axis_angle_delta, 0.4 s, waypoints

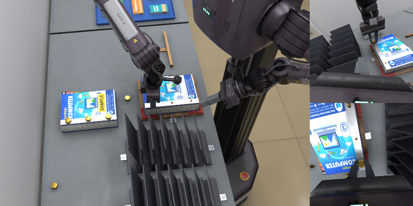R 289 -103 82, 0 0 -100, 56 83 0, 20. L 183 56 172, 75 -43 -51, -63 -69 -35, 0. Base. Camera 774 576 1252, -34 -47 -82, -81 58 0

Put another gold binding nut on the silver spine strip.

right position: 0.0 0.0 -0.1; rotation: 0.00 0.00 -1.00 49.7; gripper: 0.0
left position: 0.0 0.0 0.0; rotation: 0.97 -0.24 -0.02 0.1
